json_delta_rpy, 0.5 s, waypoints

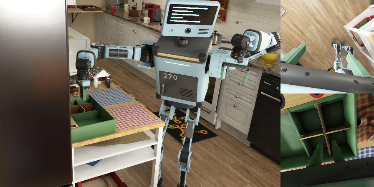R 528 -467 109, 0 0 -100, -61 -79 0, 25. L 350 357 325, 0 0 -100, 0 -100 0, 110. Base. Camera 1952 424 848, -86 -32 -39, -37 93 6

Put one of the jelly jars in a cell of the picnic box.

{"right": {"position": {"x": 0.5, "y": -27.1, "z": 67.8}, "rotation": {"roll": -5.2, "pitch": -4.6, "yaw": -8.8}, "grip": 0.37}, "left": {"position": {"x": 0.0, "y": 0.0, "z": 0.2}}, "base": {"forward": -0.1, "left": -0.1, "turn_left": 0.0}}
